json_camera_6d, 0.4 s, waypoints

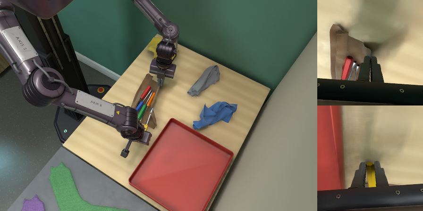R -78 146 1204, 9 30 95, -94 -27 18, 17. L 9 -108 1333, -10 59 80, 97 25 -7, 2. Base. Camera 1957, 2 -48 -88
{"right": {"position": [-0.078, 0.146, 1.204], "rotation": [-0.315, 0.912, -0.262, -0.944, -0.274, 0.181], "gripper": 0.017}, "left": {"position": [0.009, -0.108, 1.333], "rotation": [0.240, -0.769, 0.592, 0.966, 0.251, -0.065], "gripper": 0.002}, "base": [0.000, 0.000, 0.000]}

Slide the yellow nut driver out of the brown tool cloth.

{"right": {"position": [-0.083, 0.160, 1.196], "rotation": [-0.321, 0.906, -0.274, -0.943, -0.278, 0.185], "gripper": 0.000}, "left": {"position": [0.011, -0.111, 1.336], "rotation": [0.239, -0.775, 0.585, 0.966, 0.250, -0.064], "gripper": 0.000}, "base": [0.000, 0.000, 0.000]}
